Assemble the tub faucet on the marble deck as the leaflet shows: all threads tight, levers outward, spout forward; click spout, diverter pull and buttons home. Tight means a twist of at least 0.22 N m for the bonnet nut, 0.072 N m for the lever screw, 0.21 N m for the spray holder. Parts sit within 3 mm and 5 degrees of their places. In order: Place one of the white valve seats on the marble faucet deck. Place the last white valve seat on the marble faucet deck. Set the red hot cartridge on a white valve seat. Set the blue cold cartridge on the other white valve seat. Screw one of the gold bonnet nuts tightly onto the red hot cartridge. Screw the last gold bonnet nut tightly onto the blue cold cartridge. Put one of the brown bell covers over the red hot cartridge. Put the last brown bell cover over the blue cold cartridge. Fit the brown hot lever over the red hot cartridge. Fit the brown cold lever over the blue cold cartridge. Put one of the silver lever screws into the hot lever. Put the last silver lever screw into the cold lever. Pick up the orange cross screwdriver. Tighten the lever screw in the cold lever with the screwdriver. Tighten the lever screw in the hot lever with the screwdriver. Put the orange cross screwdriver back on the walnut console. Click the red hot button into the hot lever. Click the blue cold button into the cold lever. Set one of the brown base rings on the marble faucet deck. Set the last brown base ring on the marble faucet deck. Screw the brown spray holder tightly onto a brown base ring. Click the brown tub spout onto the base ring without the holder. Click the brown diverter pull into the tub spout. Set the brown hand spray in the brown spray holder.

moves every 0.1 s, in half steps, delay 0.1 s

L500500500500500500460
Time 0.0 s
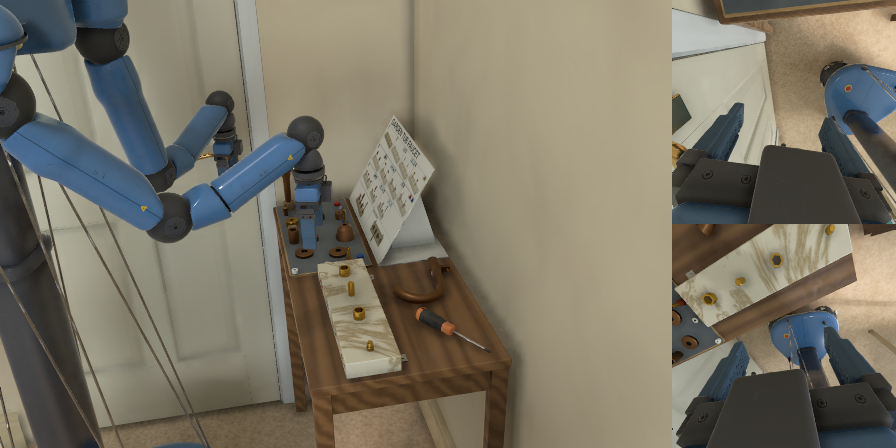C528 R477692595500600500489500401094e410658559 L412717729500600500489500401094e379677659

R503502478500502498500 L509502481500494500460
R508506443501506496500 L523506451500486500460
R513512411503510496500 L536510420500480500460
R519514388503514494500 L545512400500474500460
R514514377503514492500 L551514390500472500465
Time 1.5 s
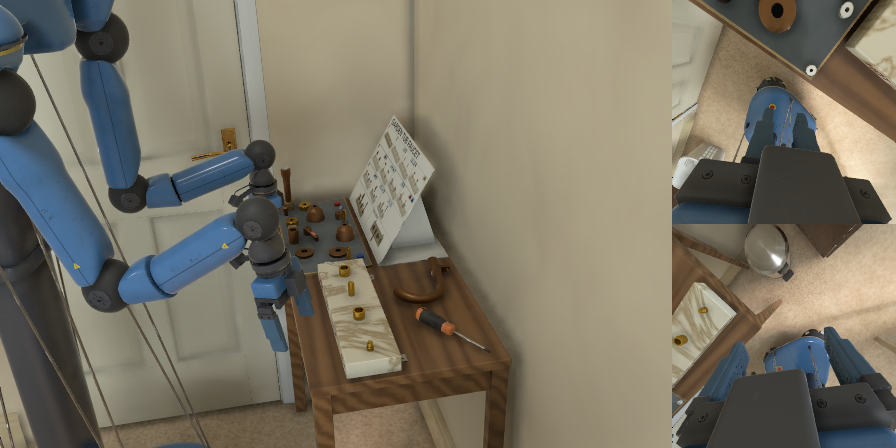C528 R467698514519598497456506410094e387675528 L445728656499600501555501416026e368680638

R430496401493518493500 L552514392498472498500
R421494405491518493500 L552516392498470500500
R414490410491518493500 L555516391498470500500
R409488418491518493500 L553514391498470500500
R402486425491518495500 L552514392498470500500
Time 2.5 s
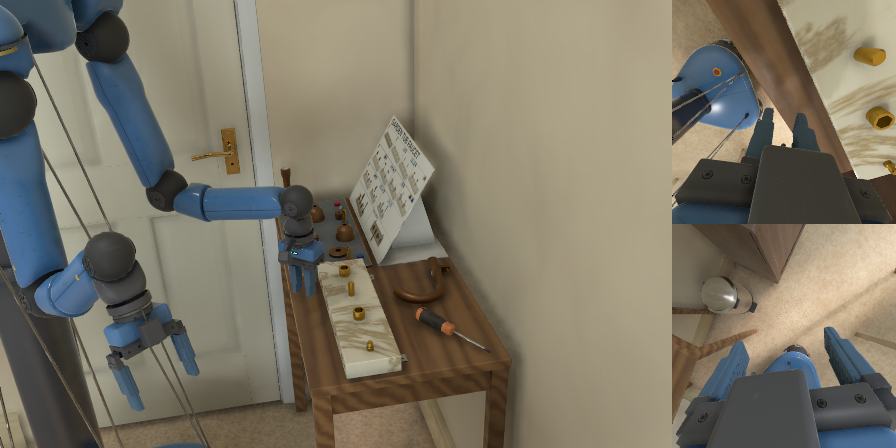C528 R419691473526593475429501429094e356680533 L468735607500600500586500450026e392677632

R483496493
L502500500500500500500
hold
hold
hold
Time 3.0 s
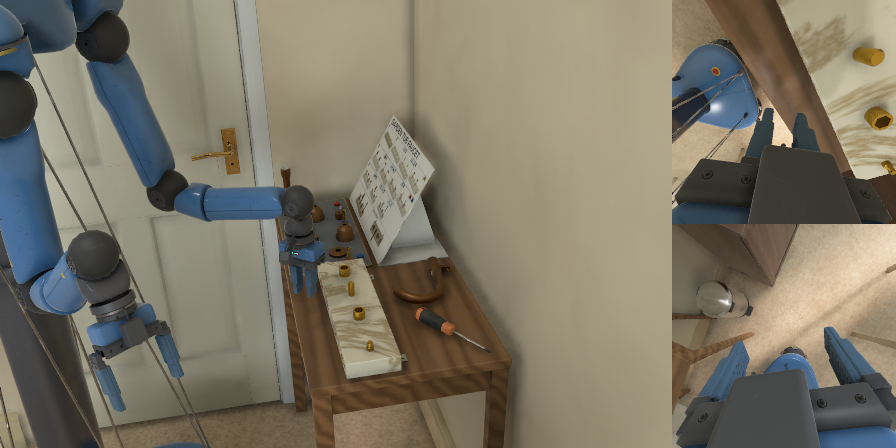C528 R415690471526593473428500431094e353679536 L468735607500600500586500450026e392677631

B501500501
B504501508
B511503521
B519505535
B526507546
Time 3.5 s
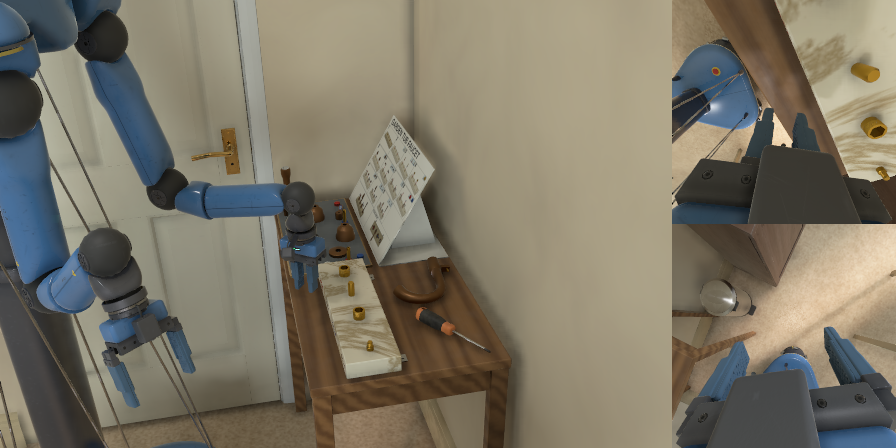C528 R422690475528593474431501428094e357679537 L470735612500600500589500453026e393677633

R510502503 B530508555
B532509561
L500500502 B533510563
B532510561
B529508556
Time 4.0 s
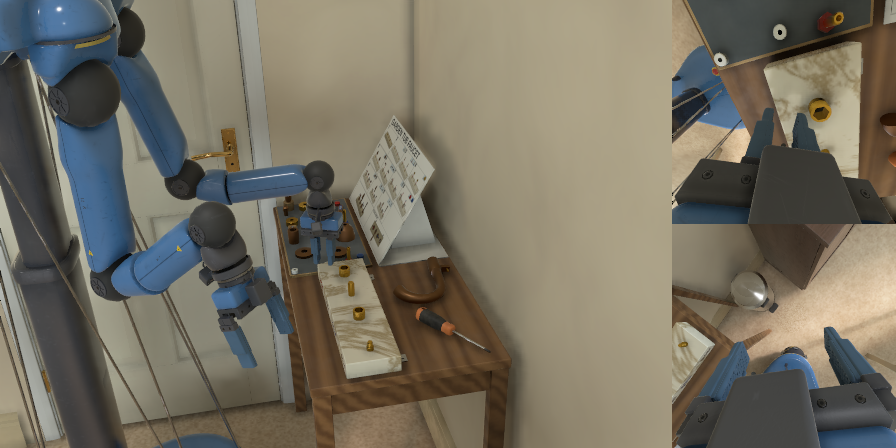C528 R464691499532593481448500414094e384679544 L480735644500600500597500474026e399677646

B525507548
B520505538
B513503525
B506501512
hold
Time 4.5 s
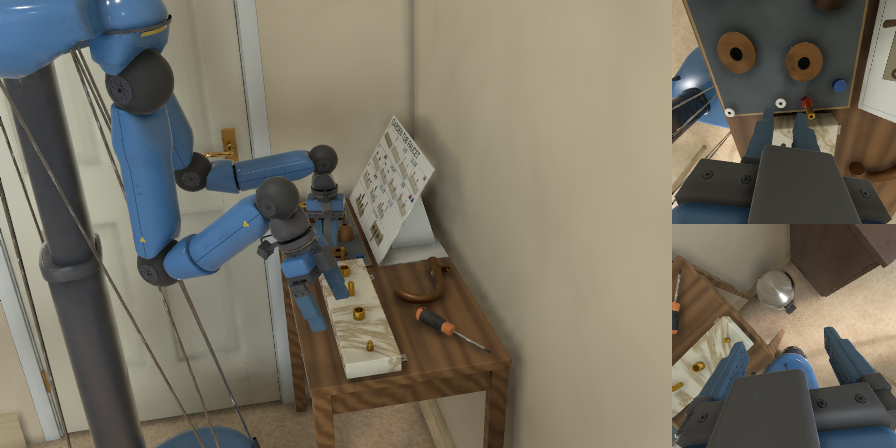C528 R487691520534593485462500408094e404679554 L482736666500600500599500489026e401677657

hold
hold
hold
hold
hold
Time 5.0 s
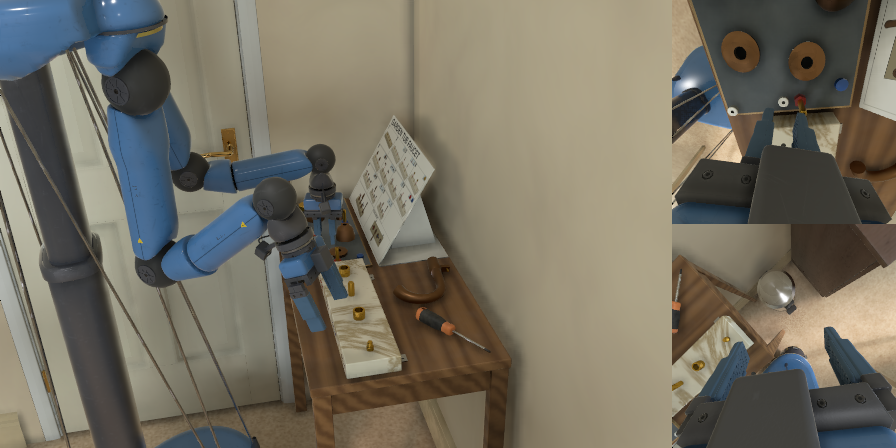C528 R486690520535593486462500408094e404679554 L480735665500600500599500489026e401677657

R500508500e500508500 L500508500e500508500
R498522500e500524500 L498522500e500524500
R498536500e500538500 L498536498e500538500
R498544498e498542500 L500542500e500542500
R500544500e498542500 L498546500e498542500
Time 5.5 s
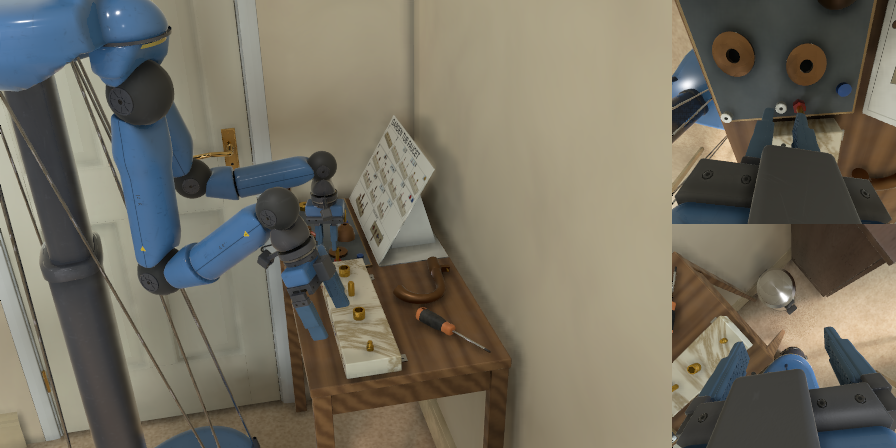C528 R486697520535593486462500408094e404684554 L481740665501600500599499489026e402681657

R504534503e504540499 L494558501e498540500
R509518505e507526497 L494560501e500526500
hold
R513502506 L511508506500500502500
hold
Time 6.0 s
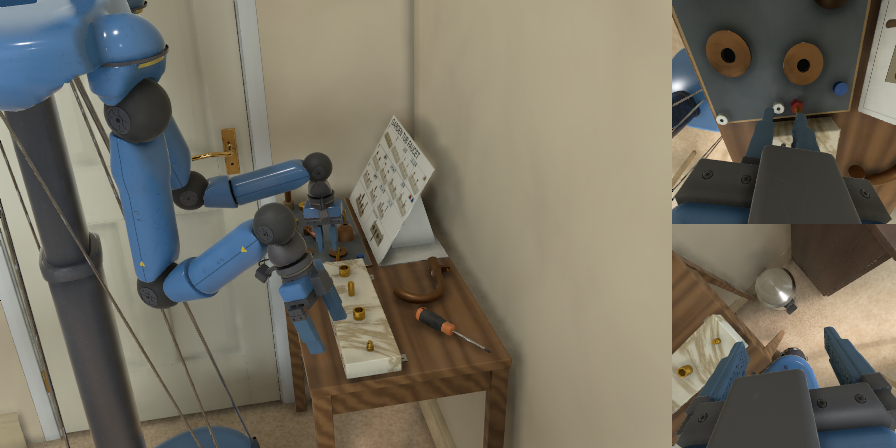C528 R485702519535592486462501408094e404692554 L481740665506600500599494489026e400689657

hold
hold
hold
R498498500
hold
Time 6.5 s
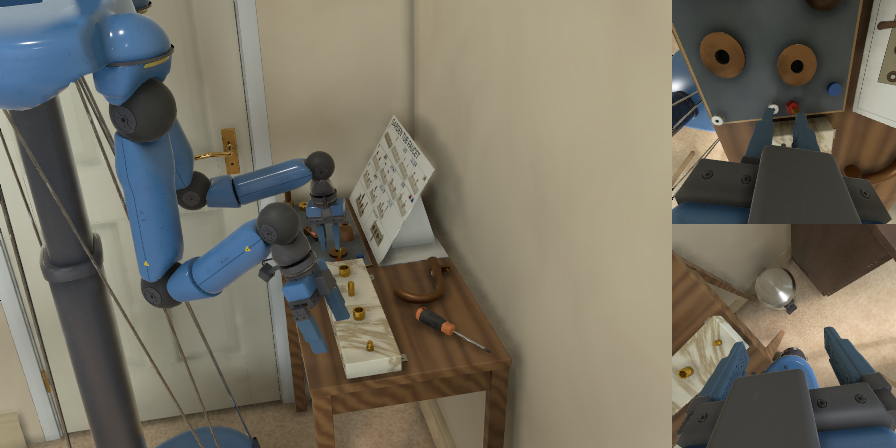C528 R486702520535593486462500408094e404692554 L483740665507600501599494489026e401689657

hold
hold
hold
hold
L492510499
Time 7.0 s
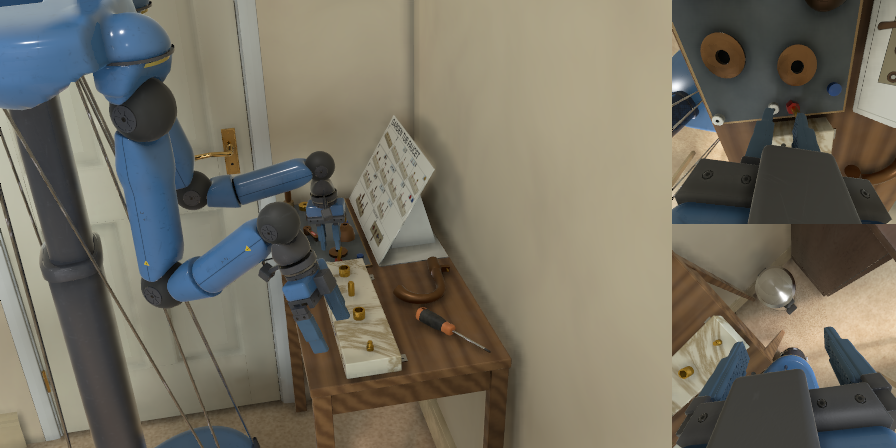C528 R486702520535593486462500408094e404692554 L483740666506600500599494489026e401689657

L490508497
L490506497
L492504497
L494498497499500506500
L494492497499500510500
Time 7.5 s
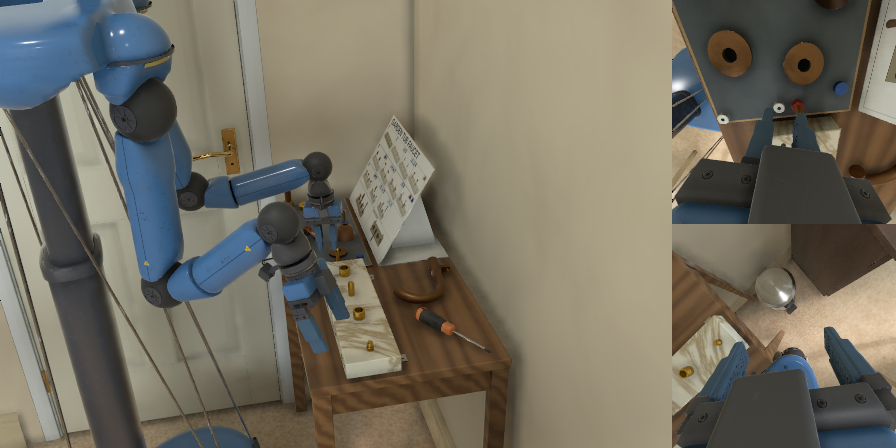C528 R486702520535593486462500408094e404692554 L481740665505600500599495489026e399689657

L496486497499500510500
L498484500501500508500
hold
L500496500500500502500
hold
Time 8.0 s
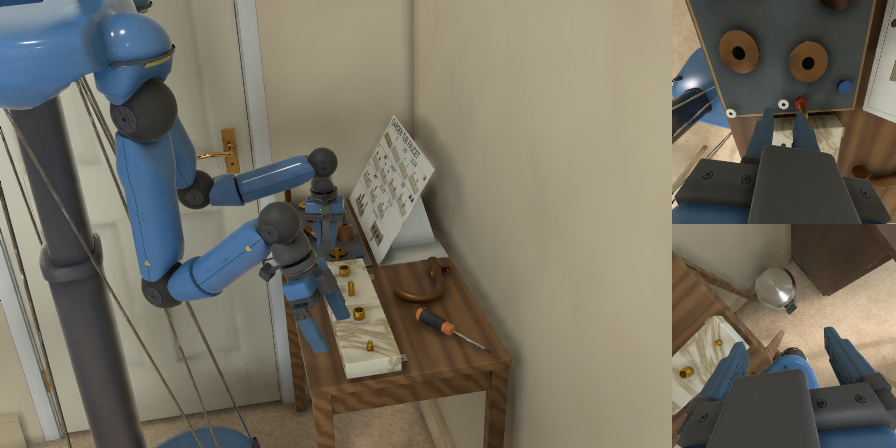C528 R486702520535593486462500408094e404692554 L480737665498600500599502489026e402689657

L500500500
hold
hold
hold
L498500500
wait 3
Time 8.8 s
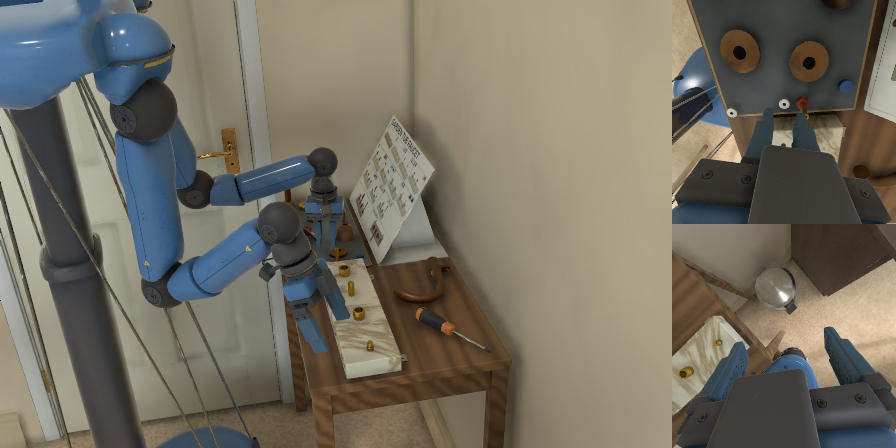C528 R486702520535593486462500408094e404692554 L480737665498600500599502489026e403689657

L475512492
L446526482500500498500
L425538475
L417538472500500498500
L429532475500500498500
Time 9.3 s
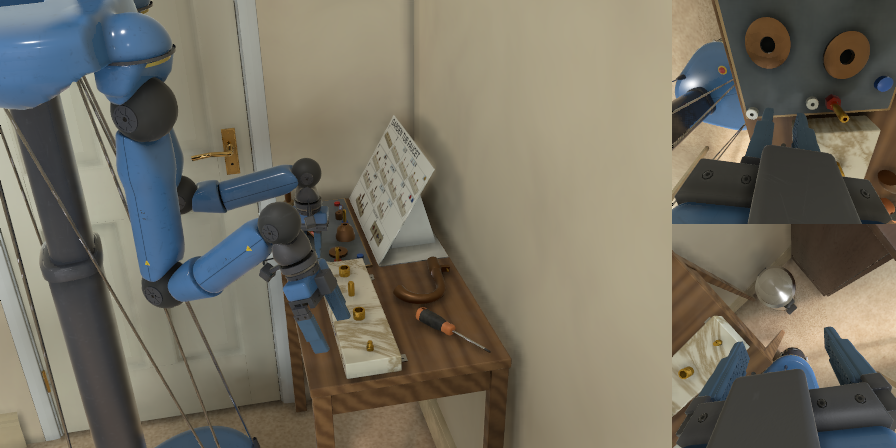C528 R486702520535593486462500408094e404692554 L468743660499600500599501489026e392691656

L450524483
L475514492
hold
hold
hold
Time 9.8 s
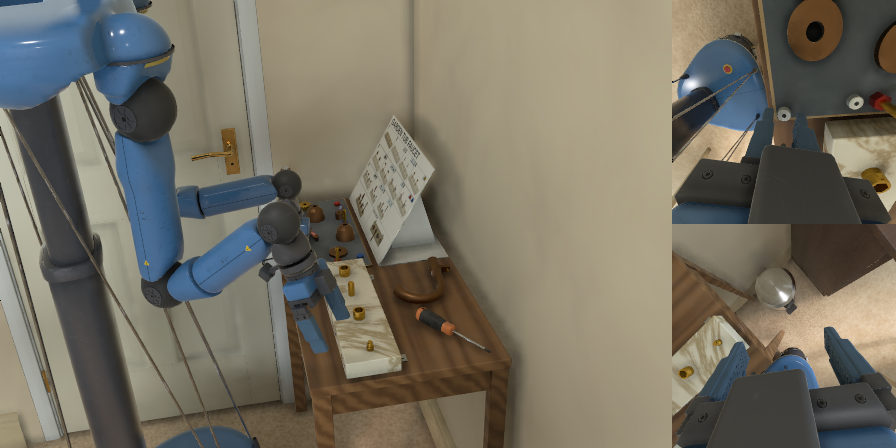C528 R486702520535593486462500408094e404692554 L459748657500600500599500489026e379692655

L500512500
L500522500
L500518500
L500510500498500498500
hold
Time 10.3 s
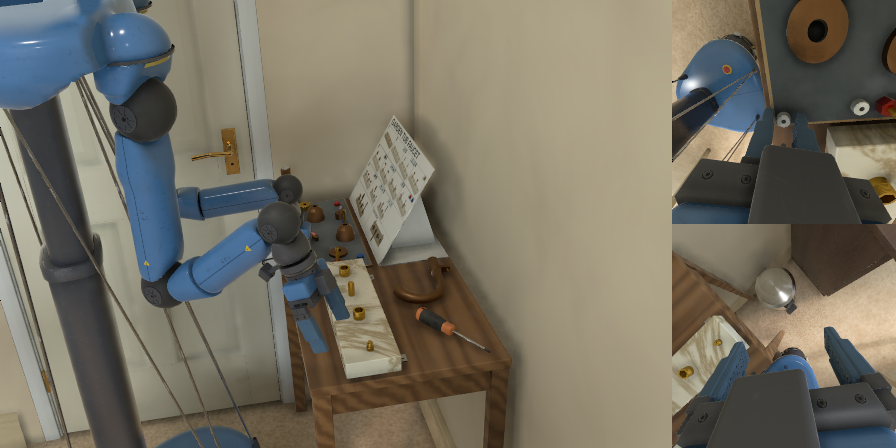C528 R486702520535593486462500408094e404692554 L459751657500600500599500489026e379692655

L500500500500500500500
hold
L500500500500500500486
hold
hold
hold
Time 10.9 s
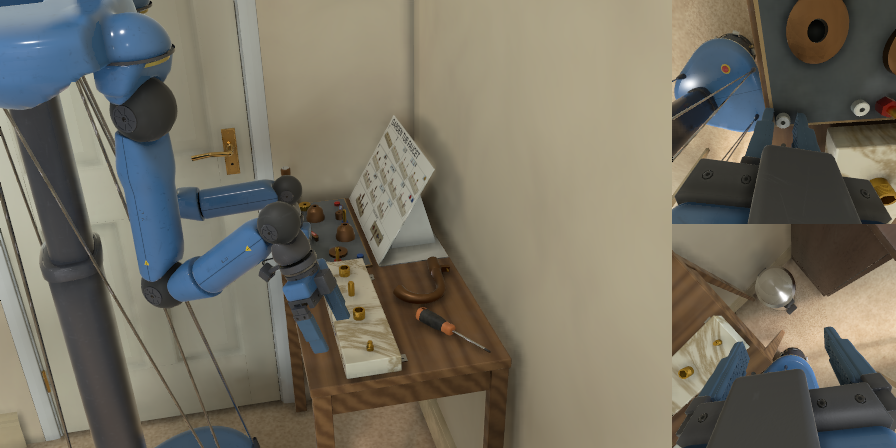C528 R486702520535593486462500408094e404692554 L459751657500600500599500489026e379692655

hold
hold
hold
L500498500500500500495
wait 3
L516478490
L538458477
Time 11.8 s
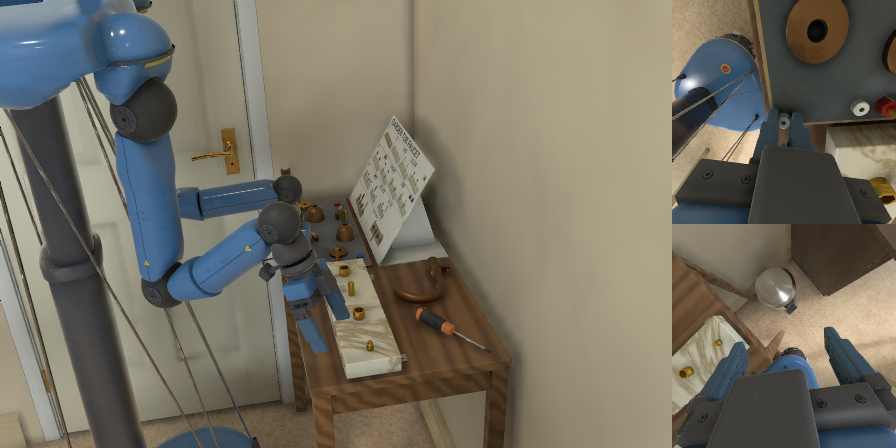C528 R486702520535593486462500408094e404692554 L459751657500600500599500489016e379692655

L568454462
L592458449
L603460444
L599462446
L579474455
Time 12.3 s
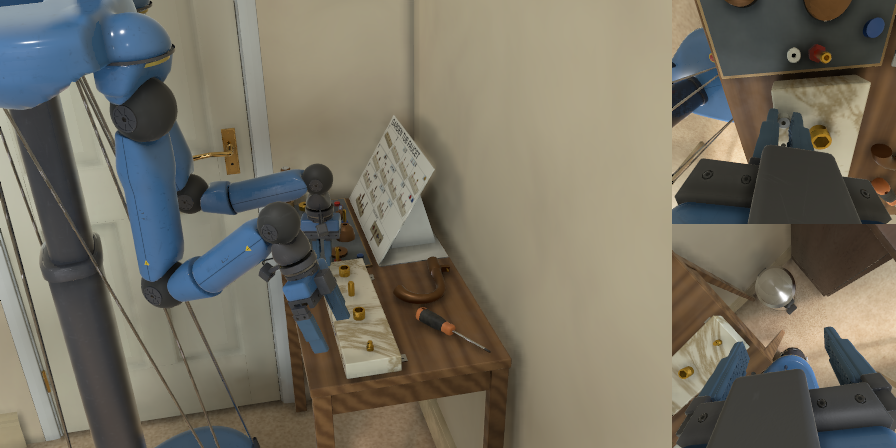C528 R486702520535593486462500408094e404692554 L481739645500600500599500489016e399689653

L555486470
L526494486
L507498495
hold
hold
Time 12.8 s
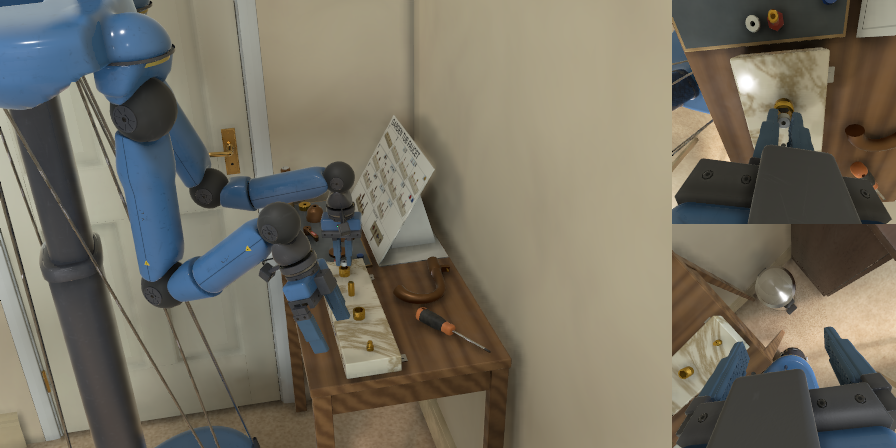C528 R486702520535593486462500408094e404692554 L491736639500600500599500489016e413685650

L500506502
L500512502
L500514502
L500514500
hold
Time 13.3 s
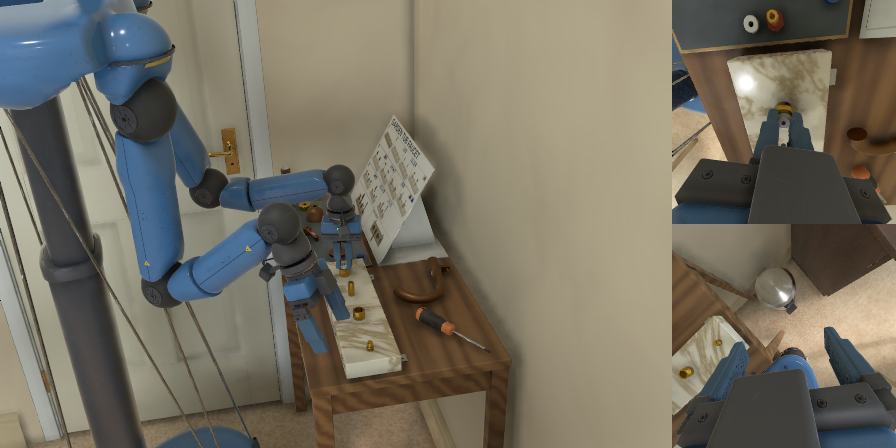C528 R486702520535593486462500408094e404692554 L492739639500600500599500489016e412685650

L498502500
hold
hold
L500500500500500500510
hold
hold
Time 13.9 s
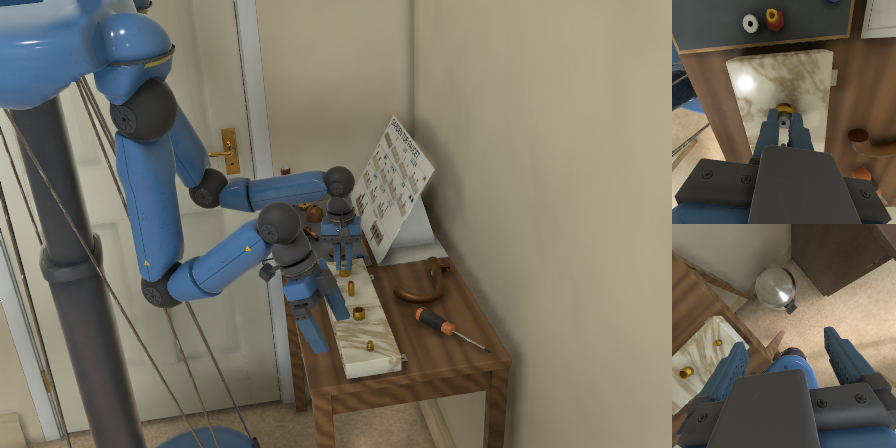C528 R486702520535593486462500408094e404692554 L491739639500600500599500489018e412685650

hold
hold
hold
L498498502500504500500
L492488515500520500500
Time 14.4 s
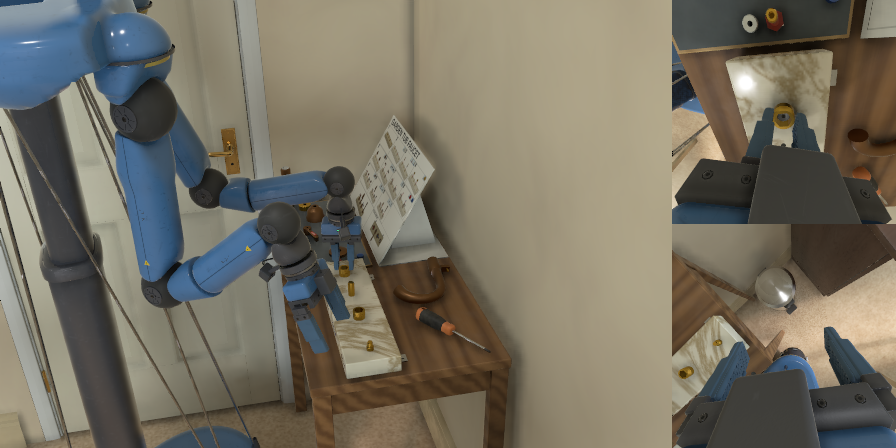C528 R486702520535593486462500408094e404692554 L491739639500600500599500488026e412685650

L485476530500540500500
L477482547500566500500
L471494562500586500500
L468500568500594500500
L470504566502592500500
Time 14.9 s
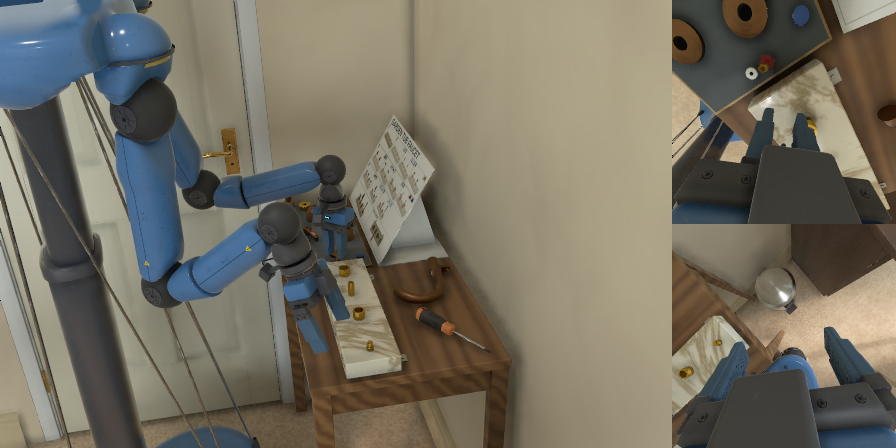C528 R486702520535593486462500408094e404692554 L486736651500600499578499437026e407687653

L473520557502582500500
L479538543502566500500
L488550527500538500500
L494552511
L497534504502502500500
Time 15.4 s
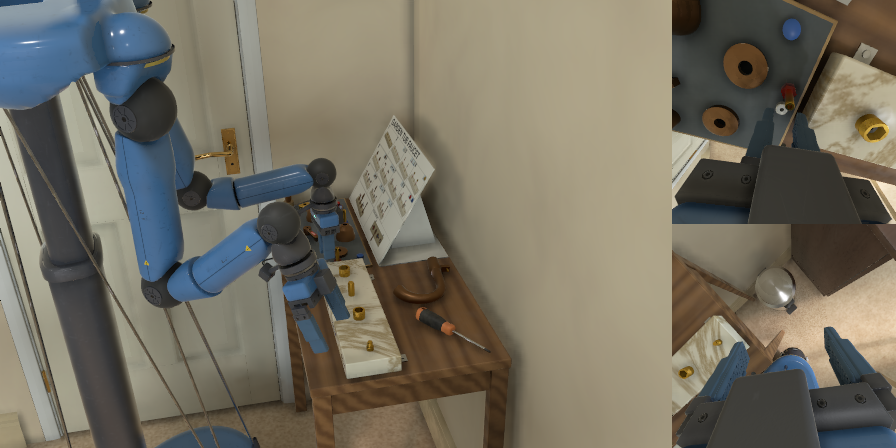C528 R486702520535593486462500408094e404692554 L480745663500600499530499405026e401689657

hold
L500500498500500500500
hold
L500500500
L500510502
L500518502
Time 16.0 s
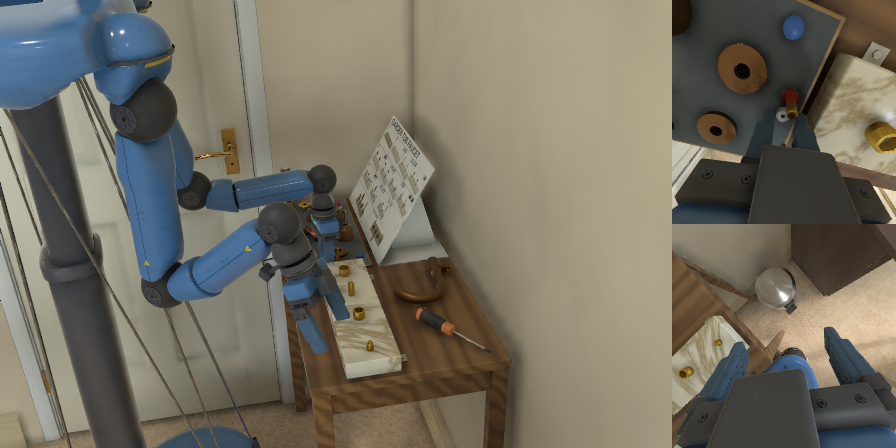C528 R486702520535593486462500408094e404692554 L480748663500600500530500405026e401689657

L500516500
L500508498
hold
L498500500
L500500500500500500486
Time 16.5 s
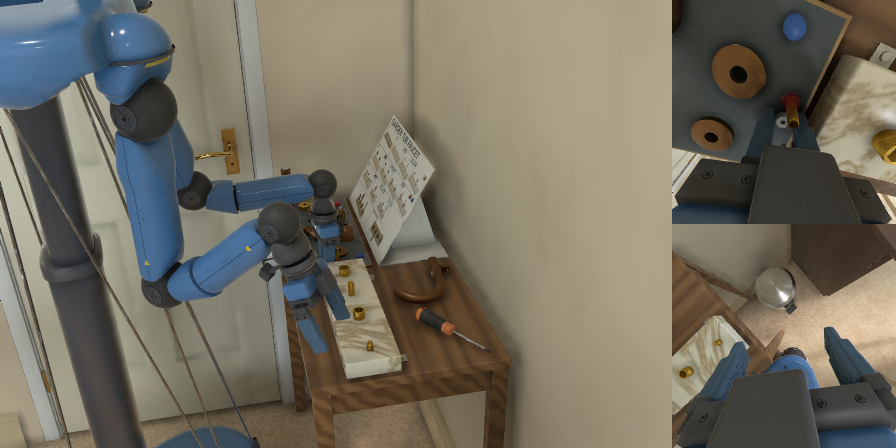C528 R486702520535593486462500408094e404692554 L480751663500600500530500405026e401689657

hold
hold
hold
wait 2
L498500502500500500495
hold
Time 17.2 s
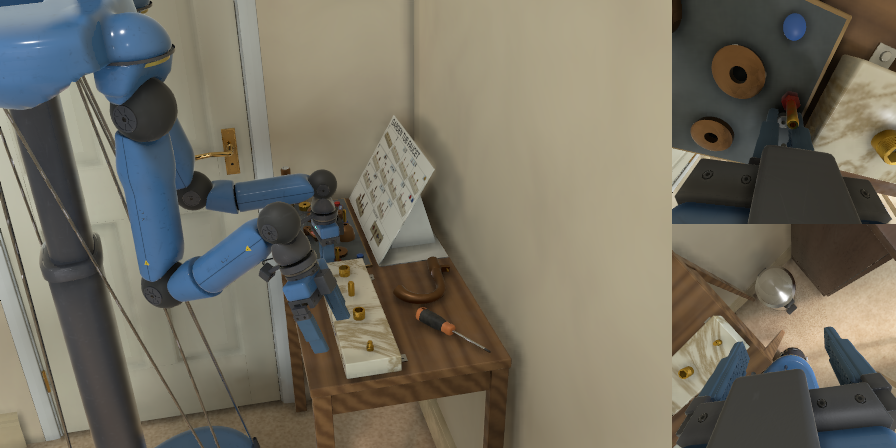C528 R486702520535593486462500408094e404692554 L480751663500600500530500405016e401689657

L500500500
hold
hold
L500466498
L501434490
L510432459
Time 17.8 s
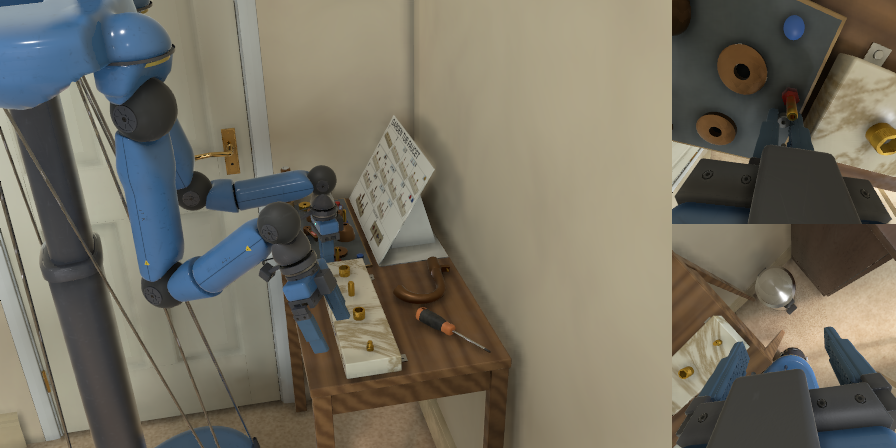C528 R486702520535593486462500408094e404692554 L480746663500600500530500405016e401689657

L521442426
L526460403
L530476391
L531484387
L531484387
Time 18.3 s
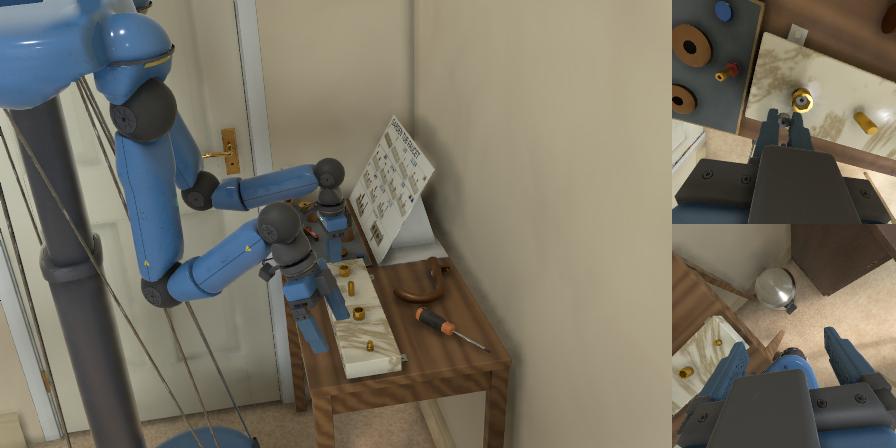C528 R486702520535593486462500408094e404692554 L487734639500600500530501405016e407687652

L531484389
L531482389
L531482387
L531484389
L527492397
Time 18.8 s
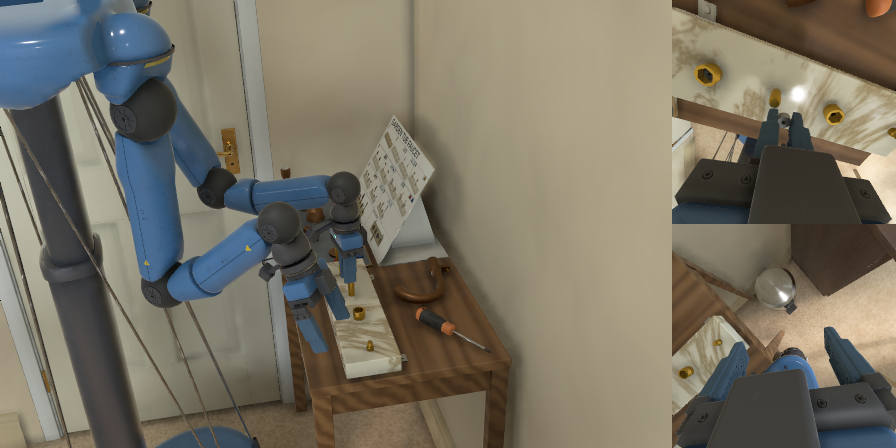C528 R486702520535593486462500408094e404692554 L495730608500600500530500405016e420680639

L523504410
L514526443
L507542479
L500532498
hold
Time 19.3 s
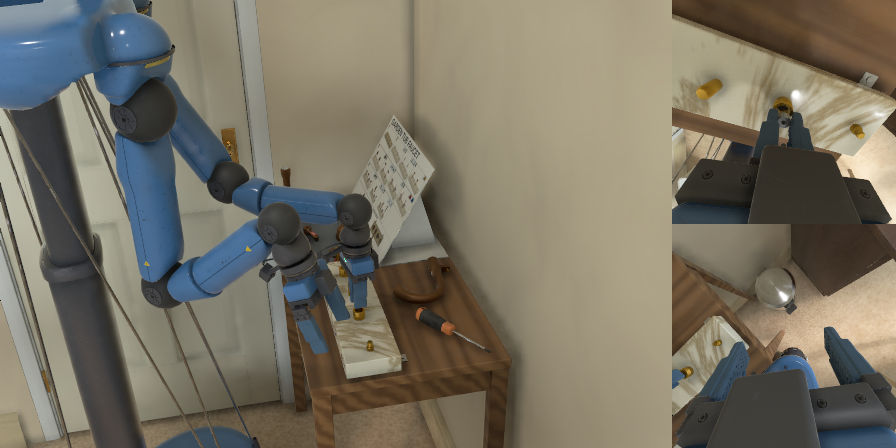C528 R486702520535593486462500408094e404692554 L499736592499600500530500405016e428672629

hold
hold
L500512500
L500522500
L500516502
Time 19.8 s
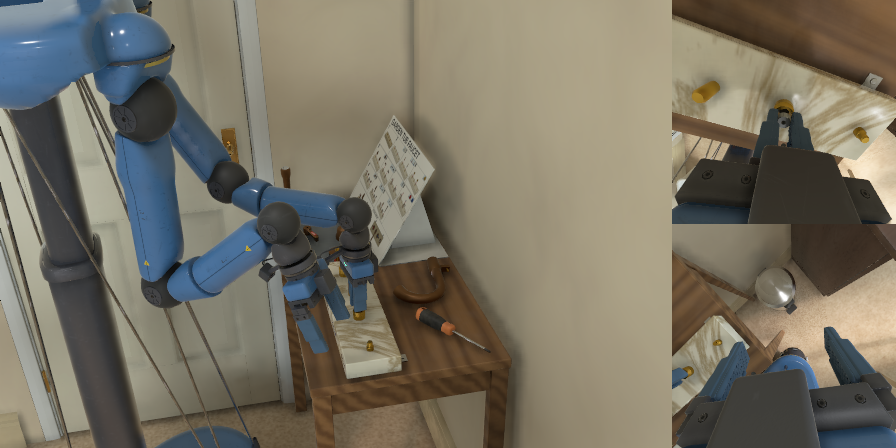C528 R486702520535593486462500408094e404692554 L499738592500600500530500405016e428672629

L500504502
hold
hold
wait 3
L502498500
hold
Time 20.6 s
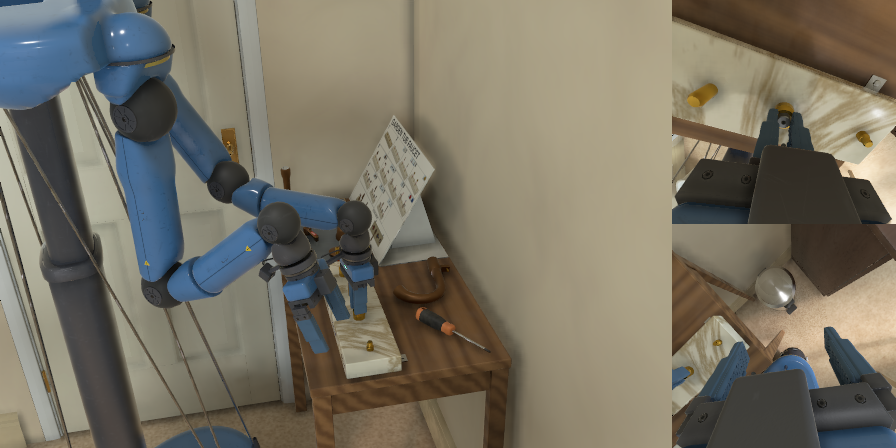C528 R486702520535593486462500408094e404692554 L499739592500600500530500405016e428672629

hold
hold
L498500500500500500510
hold
hold
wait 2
